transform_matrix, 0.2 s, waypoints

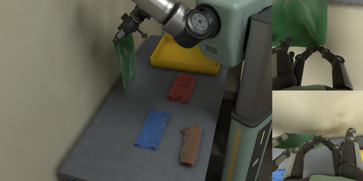R 592 117 363, 62 35 -70, 49 -87 0, 0, tips 0 -8 146, 23 86 142, 0 8 147, -23 78 145. L 511 258 361, 62 34 -71, -48 88 0, 0, tips 0 11 146, 23 -77 145, 0 -6 148, -23 -78 145. Base. Camera -532 969 998, 63 -48 -61, -65 -76 -7
right matrix: 0.615 0.486 0.621 0.592 0.339 -0.874 0.347 0.117 0.712 -0.003 -0.702 0.363; gripper: 0.000; thumb: 0.000 -0.008 0.146; index: 0.023 0.086 0.142; middle: 0.000 0.008 0.147; ring: -0.023 0.078 0.145
left matrix: -0.618 -0.483 0.620 0.511 -0.344 0.875 0.340 0.258 -0.707 -0.003 -0.707 0.361; gripper: 0.000; thumb: 0.000 0.011 0.146; index: 0.023 -0.077 0.145; middle: 0.000 -0.006 0.148; ring: -0.023 -0.078 0.145
base: 0.000 0.000 0.000

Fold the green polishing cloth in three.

right matrix: 0.615 0.485 0.621 0.592 0.339 -0.874 0.347 0.116 0.712 -0.003 -0.702 0.363; thumb: 0.000 0.010 0.136; index: 0.023 0.088 0.140; middle: 0.000 -0.019 0.132
left matrix: -0.619 -0.483 0.620 0.511 -0.342 0.876 0.340 0.258 -0.707 -0.002 -0.707 0.361; thumb: 0.000 -0.009 0.136; middle: 0.000 0.023 0.131
